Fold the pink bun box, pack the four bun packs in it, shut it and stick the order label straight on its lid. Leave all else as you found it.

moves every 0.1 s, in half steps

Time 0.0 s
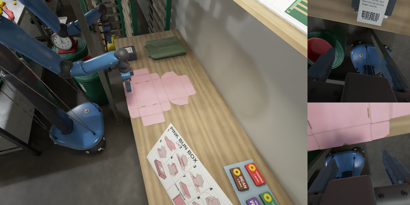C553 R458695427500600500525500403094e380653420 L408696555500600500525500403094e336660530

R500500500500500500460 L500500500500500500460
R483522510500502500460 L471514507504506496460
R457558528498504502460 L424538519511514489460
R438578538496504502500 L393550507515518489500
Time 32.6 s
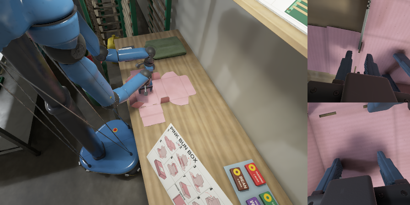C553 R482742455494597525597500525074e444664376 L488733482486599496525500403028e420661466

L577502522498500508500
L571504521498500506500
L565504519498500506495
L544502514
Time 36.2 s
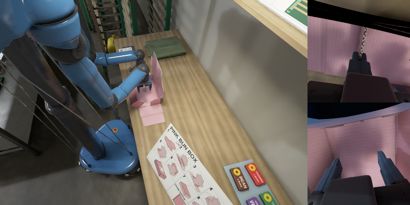C553 R481732449497599513597500525075e441665373 L479734479507600502525500403003e398666461

R464450418481500495500
R463460412483502495500 L498504499500500500504
R475472413488500499500
R491484415492500500500
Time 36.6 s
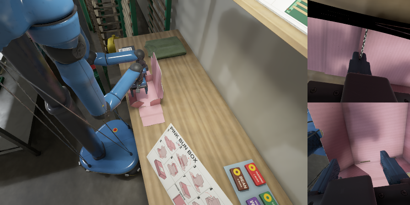C553 R474723432500600503597500525086e433666360 L479734479507600502525500403003e398666461

R504494416
R505500427
R502500459
hold
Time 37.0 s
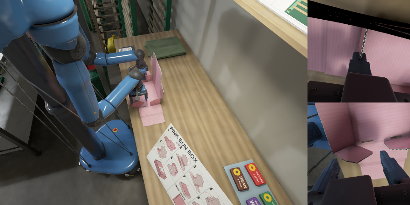C553 R474722416500600500597500525086e427665351 L479734479507600502525500403002e398666461

hold
hold
hold
hold
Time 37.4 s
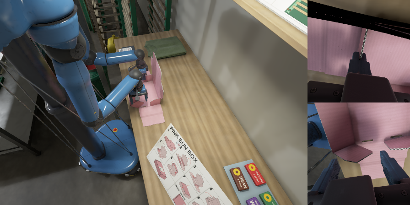C553 R474722416500600500597500525086e427665351 L479734479507600502525500403002e398666461

R502502499
hold
R502500501
hold
hold
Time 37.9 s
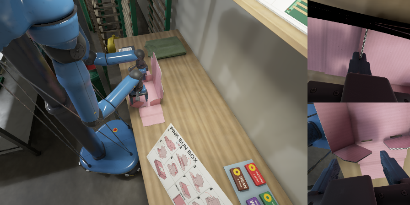C553 R475722416500600500597500525086e427665352 L479734479507600502525500403002e398666461

R511510505500504500500 L501510490500484500490
R520518509500506500500 L501514482501472498500
R525512509 L499514487500482500500
R528502510 L497510495499494502500
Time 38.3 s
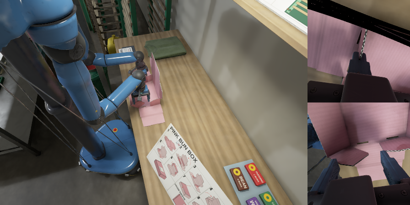C553 R478724417499600500597501523087e429666354 L479735477509599503538499407002e397666460

R535504509
R541506509
R541510509
R537514508501500496493
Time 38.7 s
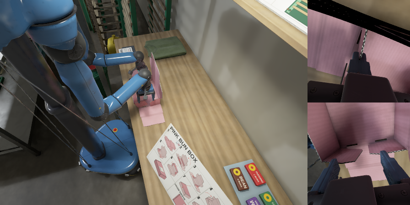C553 R487724419499600500597501523086e433666360 L479735477510599503538499407002e396666460

R531516506
R524518504499500498490
R514516504
R504514501501500498485 L498508499499502504516
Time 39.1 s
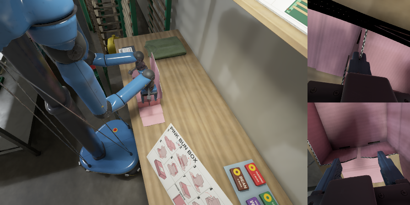C553 R491726420499600500597501523071e436666363 L479735477510599503538499407002e396666460

R499510502
R498510501
R496512509
R493512519
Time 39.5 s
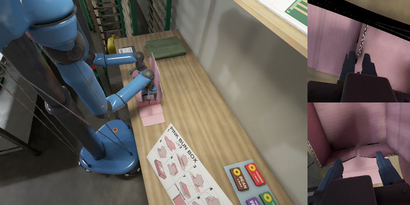C553 R491726422499600500597501523070e436666363 L479736476508600503537500407018e397666460

R492512523
R493512519 L499496502
R495514511500500500500 L501472504499508502500
R495514505500500500505 L504448509499516502500
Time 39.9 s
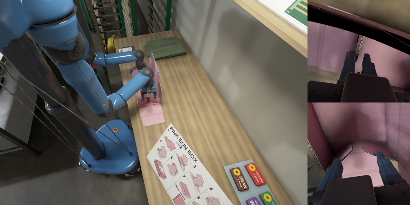C553 R490726425500600500598500522072e437666365 L479732477508600502533500406018e397666460

L506438510499518502500
L502442515499518502482
L491460549499512504500
L480484584498504506500
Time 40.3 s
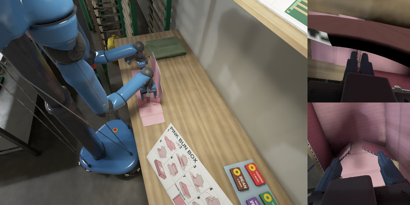C553 R490726425500600500598500522076e438666365 L478721485506600501523500403003e398666461

L475504601498502506500
L472520604500500506500
L470540600500500506500
L472554592
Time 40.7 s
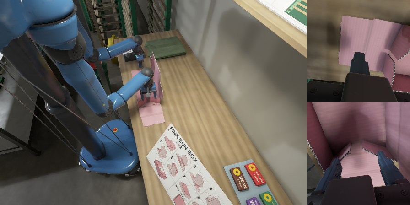C553 R490726425500600500598500522076e438666365 L472725504502600500522500403000e401665466

L473560586501500504500
L475558580501500504500
L485538550
hold
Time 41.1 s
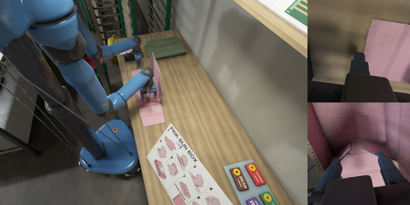C553 R490726425500600500598500522076e437666365 L467736520500600499522499402000e405664471

hold
hold
R497518497499500502504 L502514501500498500500
R497522497 L502528501
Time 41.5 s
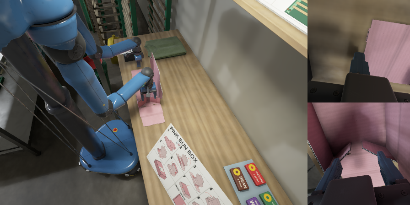C553 R490726425500600500598500522075e438666365 L467738520500600500523500403000e406664472

L502532499
L504530499
R497524495 L504522499
L502512499
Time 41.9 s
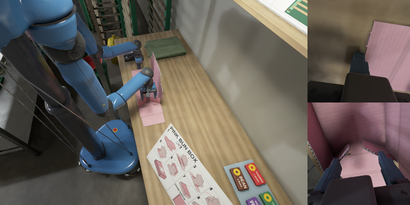C553 R490726426501600501598499522078e438666365 L467744520500600500523500403000e407663472

L502504499
L503506495
L504506491
L506506485
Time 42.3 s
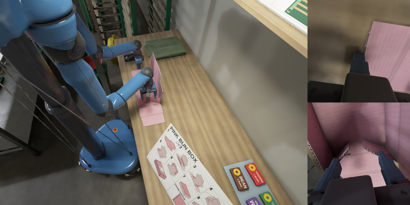C553 R490726426501600501598499522078e438666365 L467743519500600501523501403000e407664472

L504506485
L505504483
L505502483
L505498483
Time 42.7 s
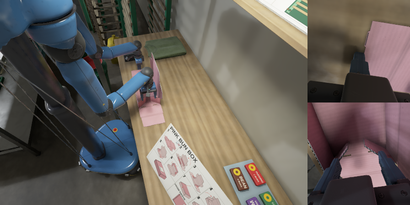C553 R490726426500600500598500522079e438666365 L468743518500600501523501403000e406664471

L504490486496500501500
L505484489490500499500
L506482487474500495500
L506482487459500491500
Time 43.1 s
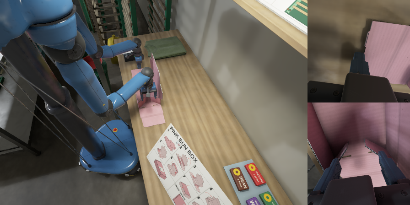C553 R490726425500600500598500522080e438666365 L468740517502599489523489403000e407664473

L505486483449500489500
L506486477447500488500
L508482471457500491500
L510482463469500494500
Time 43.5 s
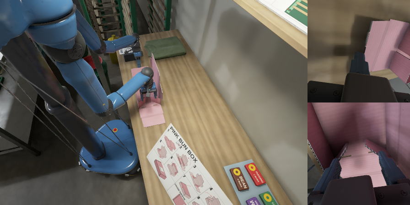C553 R490726425500600500598500522080e438666365 L469735515510590458521457412000e411661482

L512482456480500497500
L511484449
L511482459500500500500
L511482468502500501515
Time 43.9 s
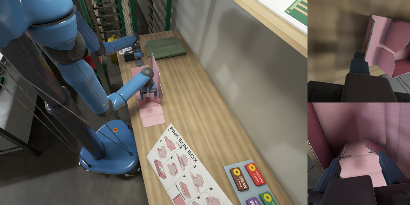C553 R490726425500600501598500522080e438666365 L471731506511588454520453414000e409662478

L508482479
L506480485498500499535
L506480485496500501500
L507478483492500500539
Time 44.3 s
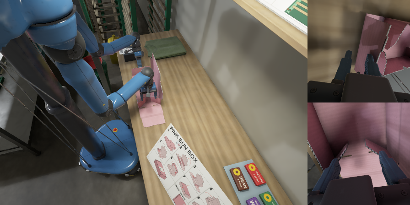C553 R490726425500600500598500522082e438666365 L471726502511588453520452415037e408663476

L508480477488500497500
L510484472486500496522
L512490464486500498500
L513498460484500498500
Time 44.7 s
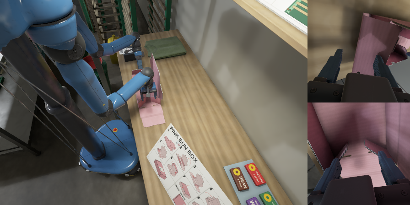C553 R490726425500600500598500522079e438666365 L473723495513582445519443420066e407663475

L511510466485500496500
L508522477485500496500
L506528487486500496500
L506528491490500497488
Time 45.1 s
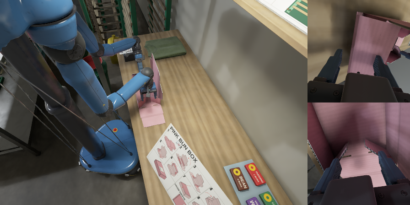C553 R490726425500600500598500522079e438666365 L474727490516575436517434427066e408663476

L505522489
L506512487502500501500
L505508489
hold
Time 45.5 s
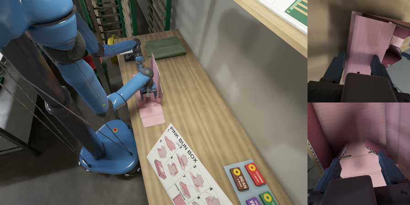C553 R490726425500600500598500522079e438666365 L475729488516575436517434427054e408663475

hold
hold
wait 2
R498522491499498502507
R500522485
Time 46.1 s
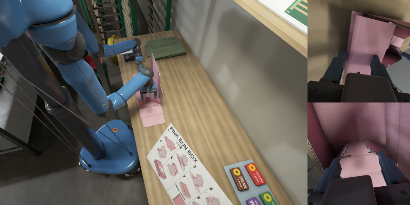C553 R490726425500600501597500522079e438666365 L475729488516575436517434427054e408663475

R500522485
R500522485
hold
R497524487496500501500
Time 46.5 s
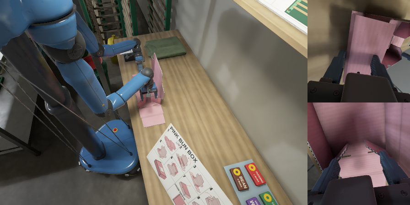C553 R490726425500600502597499523084e437666365 L474729489516575436517434427054e408663475

hold
hold
L504500499502500501500
hold
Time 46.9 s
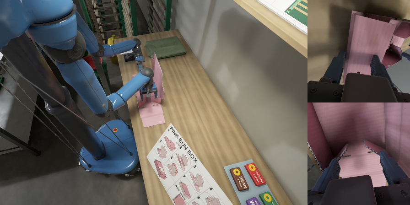C553 R490726425501600502597499523084e437666365 L474729489516575436517434427054e408663475

R498524485
L503500495502500501496
L511490476504500501500
L514480456507500504500
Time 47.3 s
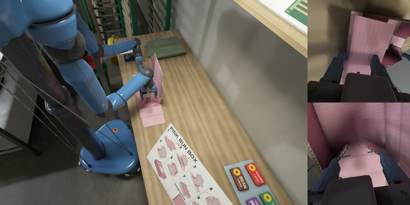C553 R490726425501600502597499523084e437666364 L475728487515576437517435426054e407663474

L515482450512500503500
L515488452512500503500
L513498458515500504500
L512506464521500506500
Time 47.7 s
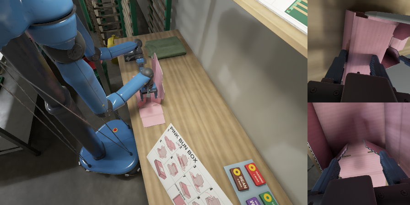C553 R490726425501600502597499523084e437666364 L477725477513583446519444419051e403665467

L509512473529500508500
L507514481539500510495
L504516491545500510500
L503514497547500510490
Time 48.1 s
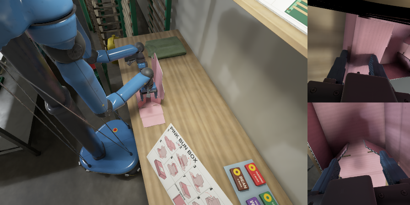C553 R490726425501600502597499523084e437666364 L478727473507594467522466408046e400665463

L501514502543500511500
L503512505538500506491
L506516510532498490500
L511520511524498471500
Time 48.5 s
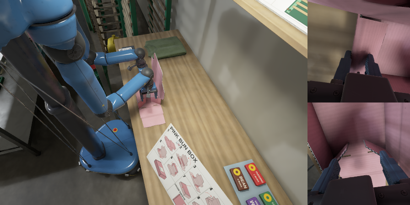C553 R490726425501600501597499523084e437666364 L478730475505600502523500403030e397666460

L515524514520500456500
L516526517518500447504
L514534518514500448500
L513524520513500452500
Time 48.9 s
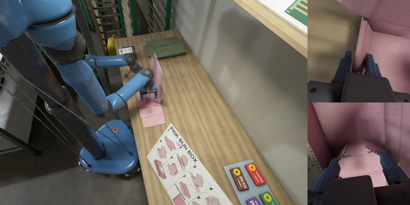C553 R490726425501600502597499523084e437666364 L481734477540590514525504403032e380666458

L509518519513496466500
L507516520513494483500
L506512524514494495500
L504508530514492502500
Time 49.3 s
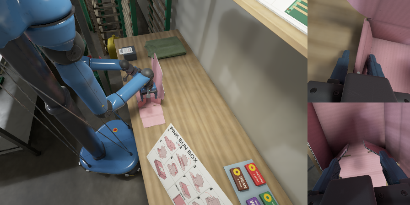C553 R490726424501600502598499522083e437666365 L482735479555581521528506404038e374665457

L504508532514490504500
R505504505500500500500 L504504501498502501500
hold
R503506503500500500497
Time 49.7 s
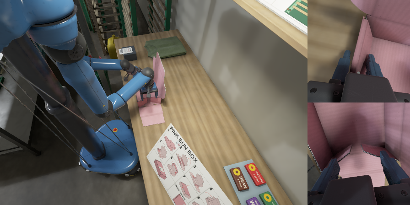C553 R491725425500600503598499522086e437666365 L482735480555581521528506404035e374665457

hold
hold
R500516500498500499493
R498524501
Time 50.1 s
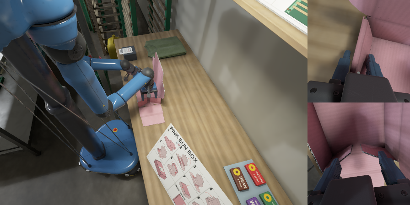C553 R491726425501600502598499522078e437666365 L482735480555581522528507404035e374665457

R498524501 L500502500500500500497
L501504502500500500496
L505508512502502501508
R497522495 L509512521502504501490
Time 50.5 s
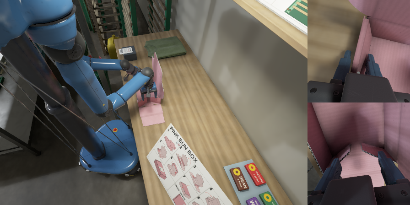C553 R491726426502600502598498522077e438666365 L482735480555581521527507404033e375665457

L510508525506500502500
L505504528512494503500
L503504528514492502497
L500504523512492501500
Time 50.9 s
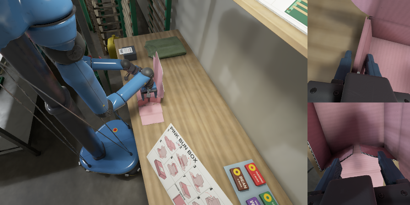C553 R491726426502600503598498522077e438666365 L483735483555580525528511405030e376665457

L502510517512492503500
L503518513511492505500
L503528513
L504530509506498502500
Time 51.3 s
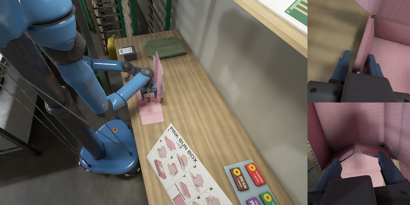C553 R491726426502600503598498522077e438666365 L483737484553579531532515407036e377665458

L502534509
L500536508501500502496
L500536508
L500536508
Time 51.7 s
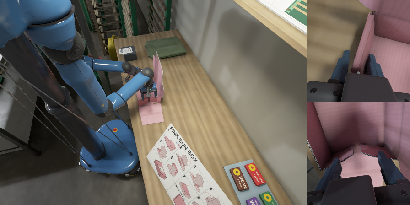C553 R491726426501600503598498522077e438666365 L483739484551580531531516406037e379665458

hold
hold
hold
L502528509
L504516501500500494500
